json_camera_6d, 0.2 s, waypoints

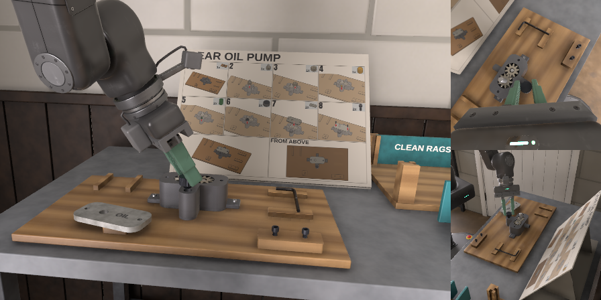R -56 35 563, 41 78 48, 50 24 -83, 24. Camera 272, 3 -96 -27
{"arm": {"position": [-0.056, 0.035, 0.563], "rotation": [0.761, -0.579, 0.291, 0.503, 0.243, -0.829], "gripper": 0.024}}

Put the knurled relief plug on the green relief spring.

{"arm": {"position": [-0.056, 0.039, 0.564], "rotation": [0.761, -0.579, 0.291, 0.503, 0.244, -0.829], "gripper": 0.001}}
